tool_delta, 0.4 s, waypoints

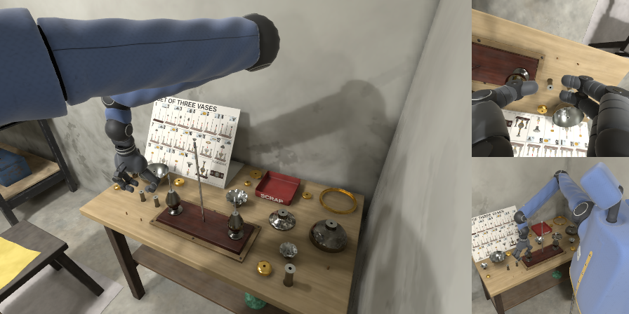R -360 616 749, 0 99 12, -97 -3 26, 37, tips 0 -32 159, 15 27 160, -15 27 160. Base. Camera 1493, -1 54 84, 100 2 0

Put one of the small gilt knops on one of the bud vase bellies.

R458586534501505502498t500504500i500499500m500499500 B500500500
